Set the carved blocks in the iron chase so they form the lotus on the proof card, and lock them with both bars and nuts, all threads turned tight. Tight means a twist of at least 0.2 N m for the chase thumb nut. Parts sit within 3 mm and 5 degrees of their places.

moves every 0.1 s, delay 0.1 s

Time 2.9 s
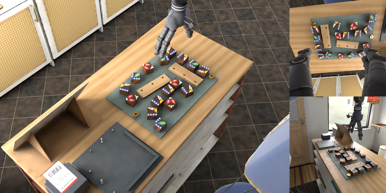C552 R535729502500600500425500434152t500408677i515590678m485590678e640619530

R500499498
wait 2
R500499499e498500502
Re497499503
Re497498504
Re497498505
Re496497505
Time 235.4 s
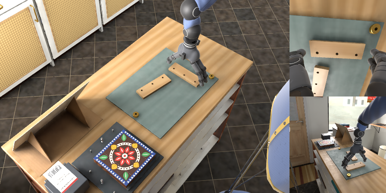C552 R555787512502600499576498435152t500395668i515604669m485605668e629644567

R500508499t500498499i500501500m500500501
Rt500497499i500502499m500500501
R500501499t500490495i500506497m500506497
Rt500495497m500503498
Rt500505504i500494504m500491505
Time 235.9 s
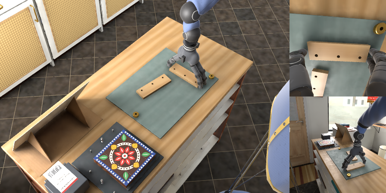C552 R555790513501600499576498434152t500397669i515602670m485602671e628646566

Rt500512508i500490507m500488508
Ri500489507m500489507
Rt500501501i500499501m500501500
Rt500511505i500494502m500491503
Rt500524508i500485505m500481506
Rt500535510i500476507m500473508
Rt500534510
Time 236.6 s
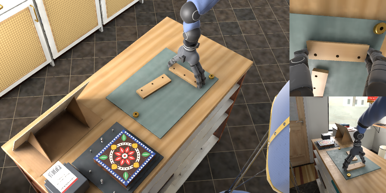C552 R555790512501600499576499435152t500403673i515596674m485596675e628646566

Rt500535510i500475508m500472509
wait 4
R501491499
R501482498
R500473498
R500468497
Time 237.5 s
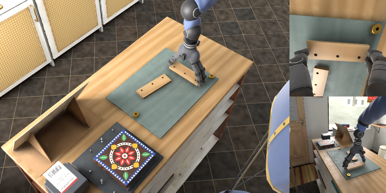C552 R555785512501600499576499434152t500403674i515597674m485596675e630645567

R495472490e497489500
R489480482
R482489472
R478496466
R475499460
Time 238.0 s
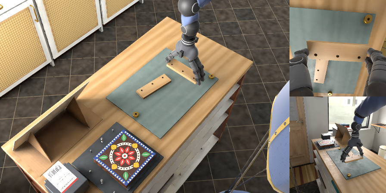C552 R549775504501600499576499435152t500403674i515597674m485596675e624641566

R473499457e449503489
R473498456e447500486
R473497456500499500500t500533510i500474509m500471509e448501484
R473498455e450505482
R473498456e453505481
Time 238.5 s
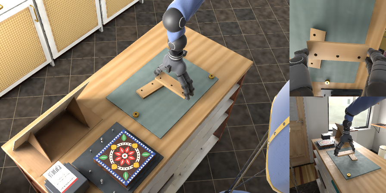C552 R534775481502600500576499435152t500403674i515596674m485596675e595642559

R472498456e453503478
R473499456e454505476
R473499456e457505475
R473499457e458506473
R472496456499499501500e459503471
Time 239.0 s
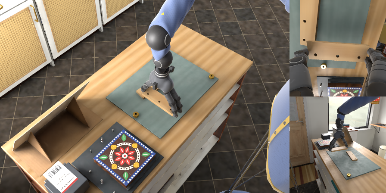C552 R521776461502600500576498435152t500403674i515596674m485596675e568645545

R474499457e462506470
R472496456e462504468
R472497456e463505465
R475501456e465508465
R472497456e467503464
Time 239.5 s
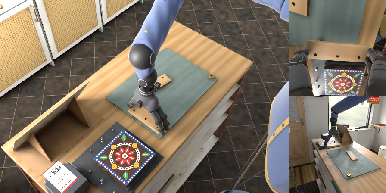C552 R504775435502600499576498436152t500403674i515596674m485596675e545647527

R474500457
R472496456
R473500456
R472498456500499501500
R473499456e474503458
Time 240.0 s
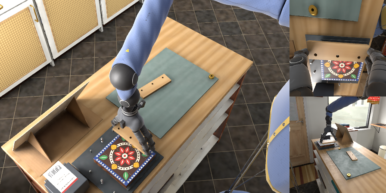C552 R489775412502600499577498436152t500403674i515596674m485596675e528649507

R473499456e476502458
R473498456e478503457
R473498456e480505457
R474498458e482504458
R474499459e483505457
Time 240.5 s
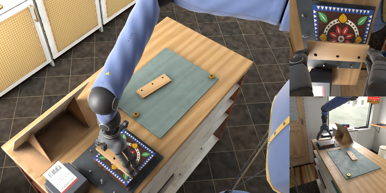C552 R474775389502600499577498436152t500403674i515596674m485596675e515650483

R477499465t500532510m500470509e487504463
R483501471
R490506481
R495511491
R499508496
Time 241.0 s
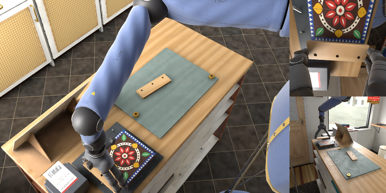C552 R464777375502600499577498436152t500402673i515596675m485596675e509652465

hold
hold
hold
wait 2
R500499500
hold
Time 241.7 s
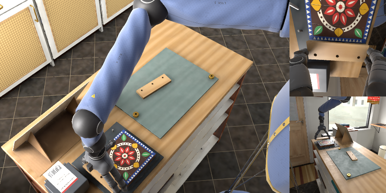C552 R464779374501600499577499436152t500402673i515596675m485595675e509654464

hold
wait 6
R500500498
R499501498
R499502497
R500502498
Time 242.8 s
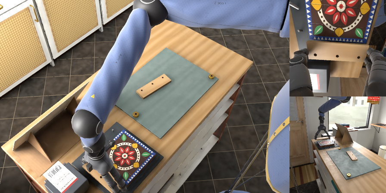C552 R463780374501600499577498436152t500402673i515596675m485595675e509654464

R501502498
R501501499
R501501499
R501500500
R501500500
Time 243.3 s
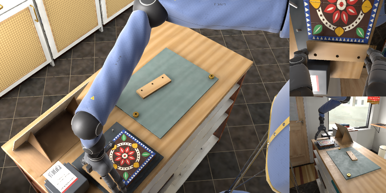C552 R463781374501600499577499436152t500402673i515596675m485595675e509655463

R501501500
R501502499
R501503499
R501504498
R501505498
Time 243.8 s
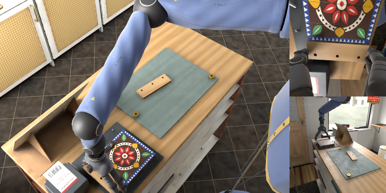C552 R463782374501600499577498436152t500402673i515596675m485595675e509656463

R501504499
R500504499
R500504499
R501504499
R501504499
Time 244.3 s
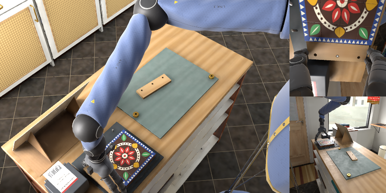C552 R463786374501600499577498436152t500402673i515596675m485595675e509658463

R501505499
R501504499
R501504499
R501503499
R501503499
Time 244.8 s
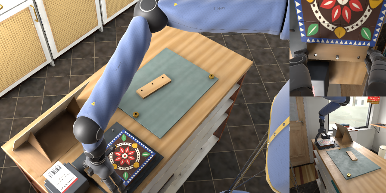C552 R463789374501600499577499436152t500402673i515596675m485595675e509660462

hold
hold
R501499499
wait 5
Rt500516507i500488505m500485506
Rt500501500i500500501m500500501
Rt500499499i500502499m500502499
Rt500498498i500502498m500502498
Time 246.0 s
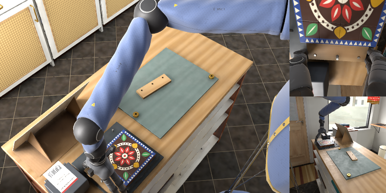C552 R463789374501600499577499436152t500401672i515597674m485597675e509661462

Rt500497498i500503497m500503497
R501498499t500492495i500507495m500507495
Rt500494496
Rt500497498i500503498m500503498
hold
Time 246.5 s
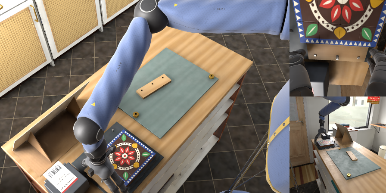C552 R463789374501600499577499436152t500394668i515603670m485603670e509661462

hold
hold
Rt500501500
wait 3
R500490499m500499500
R500480499t500499500i500501500m500501500
R501470499t500502501i500498501m500498501
R502466500500499500500t500507504i500494503m500494503
R505470509500496499500t500499500i500501500m500501500
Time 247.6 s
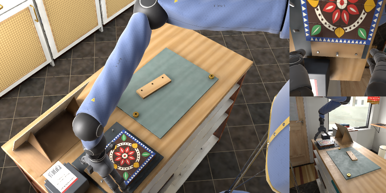C552 R463784374501600499577499436152t500394668i515604669m485604670e509656464

R509480520501493499500t500497499i500502499
R515490533501489499500m500504498
R520497545500486500500i500501499e514489541
R523499551500484500500
R524499554500483499500
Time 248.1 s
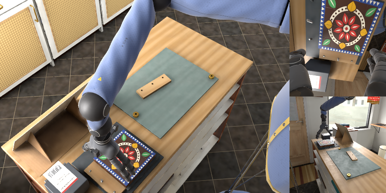C552 R469773388501600500586499449152t500394668i515604669m485604670e513648478

R524499553500482499500
R523499552500482500500e524489545
R523499553501483500500e526488544
R524499553501483499500e528489542
R524498552500483499500e530490542
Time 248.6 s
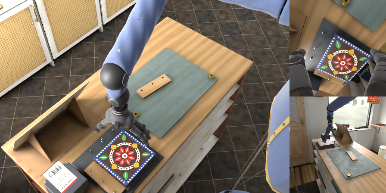C552 R482773417500600500598500481152t500394668i515604669m485604669e526641504

R524499553500483499500e533490542
R524501553500483499500e535493540
R522497554501483500500e536490538
R524498553501483499500e538492537
R524497553500483499500e540490536
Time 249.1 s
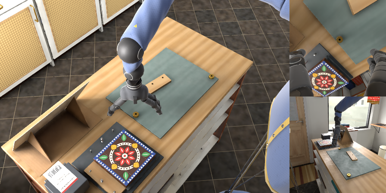C552 R494774447501600500599499513152t500394668i515604669m485605669e544636527

R525501553501483499500e541494534
R522497553501482500500e542491532
R524501553501482500500e544495531
R523498553500483500500e546496529
R523500548500485500500e548509528
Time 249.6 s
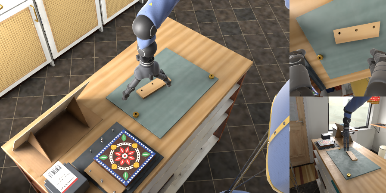C552 R507773476501600501589499545152t500394668i515604669m485605669e567630545

R519502540501487500500e543514523
R512506526501492500500
R506512512501496500500
R501507504
R501505500
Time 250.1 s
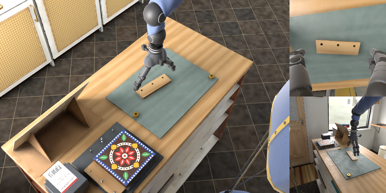C552 R515776495501600501578499563152t500394668i515604669m485605669e584634554

R501501499500500500500
hold
hold
hold
hold
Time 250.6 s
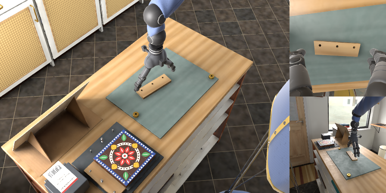C552 R515778495501600501578499563152t500394668i515604669m485605669e584635554

hold
R500498498
hold
R500498498
hold
hold
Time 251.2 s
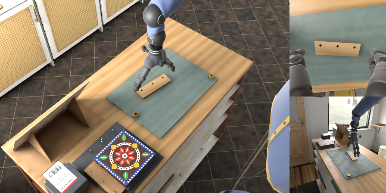C552 R515778495501600501578499563152t500394668i515604669m485605669e584635554

hold
R501505499
R501512499
R501516499
R500515500
R500512500
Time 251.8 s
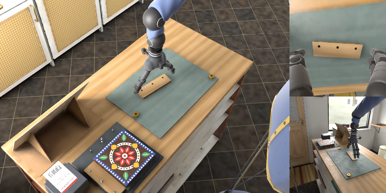C552 R515783495501600501578499563152t500394668i515604669m485605669e583638554

R501511499
R501510499
R500508499
R500504499
R501501498
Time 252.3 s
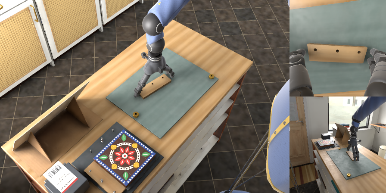C552 R515789495501600501578499563152t500394668i515604669m485605669e582642553

hold
Rt500511507i500493505m500491506
Rt500513508i500489507m500487508
Rt500507504i500489507
Rt500499499i500496502m500499500
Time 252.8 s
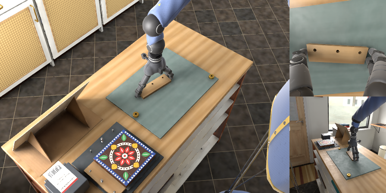C552 R515790495501600501578499563152t500401673i515599673m485598674e581642553

Rt500511505i500494503m500491504
Rt500526509i500485505m500482506
Rt500537512i500476508m500473509
Rm500473509
Rt500535510i500475508m500472509
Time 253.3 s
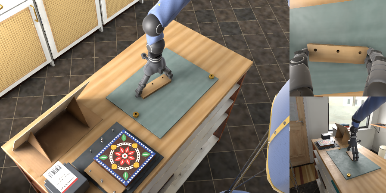C552 R515790495501600501578499563152t500403674i515597674m485597675e581642553

hold
hold
R501492500e500495500
R501483500e502490501
R500473499e505486503
R500467497
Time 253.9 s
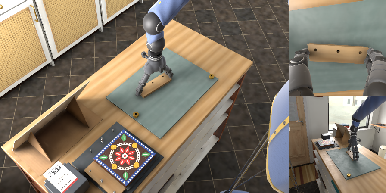C552 R515788495501600501578499563152t500404674i515597674m485597675e582640553

R496471491
R490478484500499499500
R483489475500498499500
R478495468501497500500
R475499462501497500500e461501478
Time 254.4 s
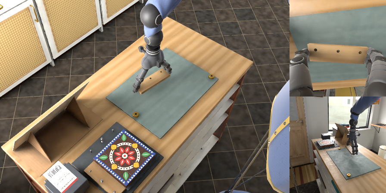C552 R511775489501600501577499564152t500404674i515597674m485597675e578634552

R473498459500497500500e460501475
R472498458500497500500e460503474
R472498458500497500500e462505473
R472497459500497500500e464503472
R473500458500497500500e465507471
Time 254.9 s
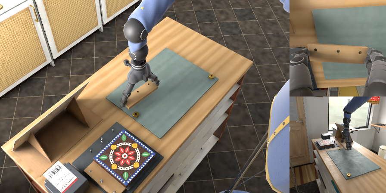C552 R497775471501600501574498568152t500404674i515597674m485597675e557634538

R472498458500497501500e467505470
R472497458500497501500e467502469
R473500458500497500500e469506467
R471497458500497501500e469504466
R472499458500497501500
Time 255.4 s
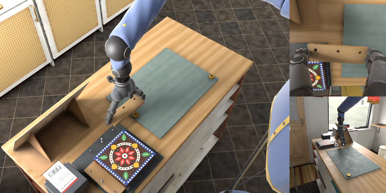C552 R480775447501600501569498572152t500404674i515597674m485597675e538636520

R471496458500497501500
R475501459500497500500
R474498460500497501500
R477499466500498501500
R483501473500498501500
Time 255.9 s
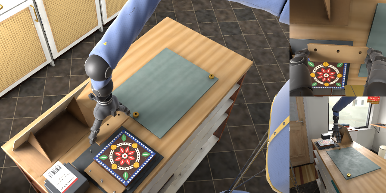C552 R465775425501600502565498576152t500404674i515597674m485597675e523639500

R490507483i500476508m500471509
R495511491
R499508496
hold
hold
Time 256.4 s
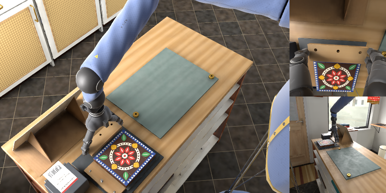C552 R459779417501600502564498577152t500404674i515597674m485597675e518643491

hold
R501498499500500500500
hold
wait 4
R501500499
R501501500
